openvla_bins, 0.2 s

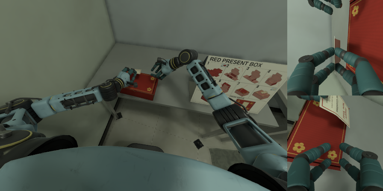R 72 -144 614, -60 15 78, 8 -97 25, 16, tips 19 -16 131, 19 16 131, -19 16 131, -19 -16 131. L -69 -138 585, 39 -55 74, -10 78 62, 0, tips 18 4 130, 19 -6 130, -19 -6 131, -19 5 130. Base. Head 8 58. Camera 1371, 0 -53 -85

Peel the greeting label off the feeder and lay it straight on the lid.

128 128 128 129 127 127 37 128 128 128 128 128 128 128 128 128 128 128 128 141 141 125 120 142 145 0 128 128 128 128 128 128 128 129 128 128 128 128 128 128 128 128 128
